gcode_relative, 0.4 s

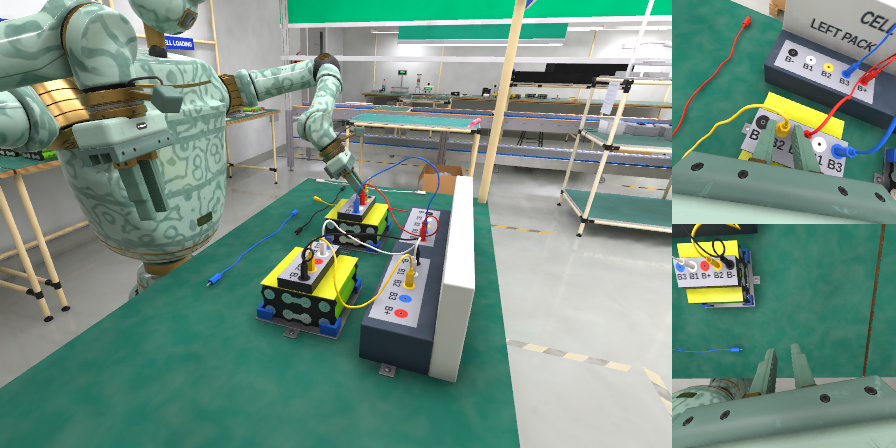R 370 -347 250, 15 3 -99, 19 -98 0, 21. L 530 186 122, 61 11 -79, 17 -99 0, 23. Base. Camera 752 -695 431, -29 86 -41, 95 32 1

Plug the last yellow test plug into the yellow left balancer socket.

T2 G91 G1 X-4.8 Y-0.2 Z12.8 A0.0 B0.0 C0.0 S27.6
